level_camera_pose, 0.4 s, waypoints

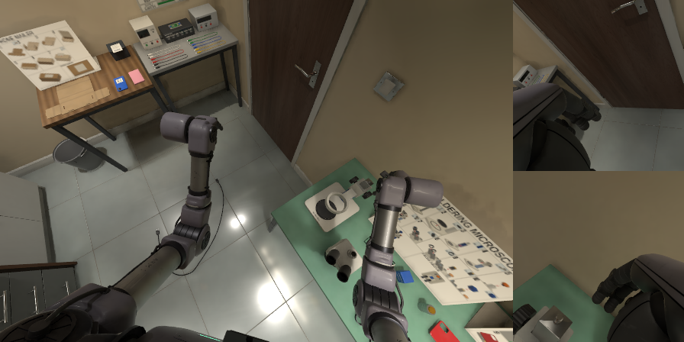R 484 648 231, -10 99 3, 75 5 66, 66, tips 15 6 124, 24 87 125, 5 87 126, -14 88 122, -37 88 110. L -164 570 394, 0 100 0, -23 0 -97, 96, tips 15 12 123, 26 -105 124, 5 -106 125, -16 -106 122, -40 -102 103. Base. Head 13 65. Camera 922, 0 91 42, 100 0 0
R621662308490599503575505566066t500500500i500500500m500500500r500500500l500500500 L459643348500600500477500403096t500500500i500500500m500500500r500500500l500500500 B500500500 E500500

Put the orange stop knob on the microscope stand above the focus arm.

R631679286487599490534514593066t500500499
